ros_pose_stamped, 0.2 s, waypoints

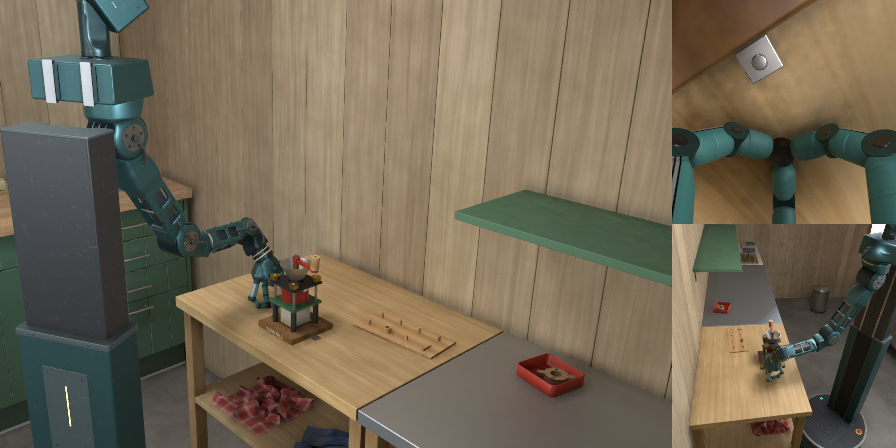R 494 -184 852, 0 0 -100, -2 100 0, 17, tips 0 -19 137, 13 7 137, -14 8 137. Base. Camera -1236 -938 1766, 90 28 -33, 31 -95 2
pose: {position: {x: 0.4941, y: -0.1840, z: 0.8523}, orientation: {x: 0.011, y: -1.000, z: -0.001, w: 0.000}}
gripper: {position: 0.0168}
thumb: {thumb_x: 0.0000, thumb_y: -0.0186, thumb_z: 0.1370}
index: {index_x: 0.0130, index_y: 0.0075, index_z: 0.1372}
middle: {middle_x: -0.0143, middle_y: 0.0083, middle_z: 0.1372}
base: {forward: 0.0000, left: 0.0000, turn_left: 0.000}

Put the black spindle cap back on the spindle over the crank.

pose: {position: {x: 0.4941, y: -0.1839, z: 0.8518}, orientation: {x: 0.011, y: -1.000, z: -0.001, w: 0.000}}
gripper: {position: 0.0000}
thumb: {thumb_x: 0.0000, thumb_y: -0.0027, thumb_z: 0.1248}
index: {index_x: -0.0077, index_y: -0.0041, index_z: 0.1180}
middle: {middle_x: 0.0064, middle_y: -0.0034, middle_z: 0.1180}
base: {forward: -0.0001, left: 0.0000, turn_left: 0.000}
